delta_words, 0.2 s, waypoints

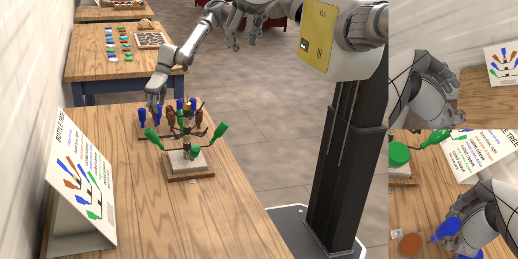R -144 687 1429, -1 100 1, -52 0 -85, 25, tips 15 28 134, 26 70 135, 7 70 135, -11 44 65. L 112 232 832, -10 99 14, 79 0 62, 39, tips 14 -23 134, 26 -78 136, 7 -78 136, -11 -43 71. Base. Camera 1577, 1 48 88, 100 -1 0

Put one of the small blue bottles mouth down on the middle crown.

R right 11 up 47 near 12 tipaway 2 ccw 5 tipleft 1 close 15t501512497i499494499m500495498r500501497 L right 0t500500500r500499500 B500500500
